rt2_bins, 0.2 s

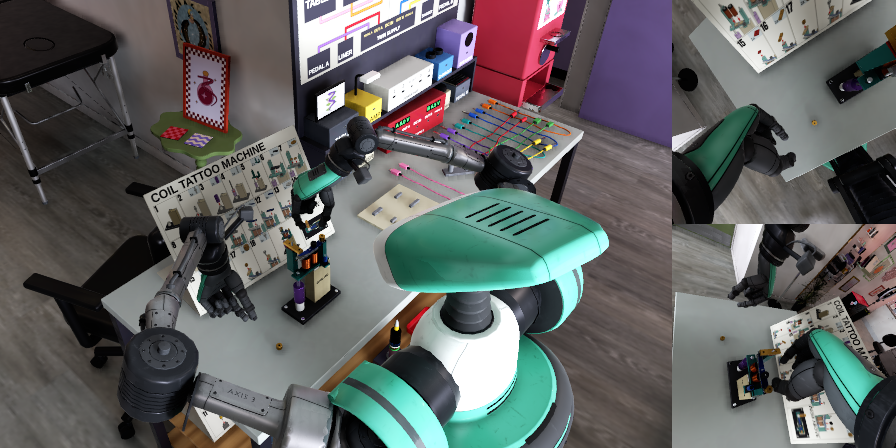R 469 -120 1129, -1 2 -100, 62 78 1, 14, tips 15 26 125, 15 67 125, 7 43 74, -10 40 66, -21 39 60. L 444 95 1040, -66 -9 -74, -74 -1 67, 11, tips 15 -28 124, 15 -65 126, 7 -43 74, -10 -41 66, -21 -39 60. Base. Camera -223 566 1950, 51 -56 -65, -74 -67 0

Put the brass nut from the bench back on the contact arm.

0 127 124 128 137 132 108 219 128 128 128 128 128 128 128 128 128 128 128 128 128 128 128 124 123 121 129 109 113 226 128 128 128 128 128 128 128 128 128 128 128 128 128 128 128 128 128 128
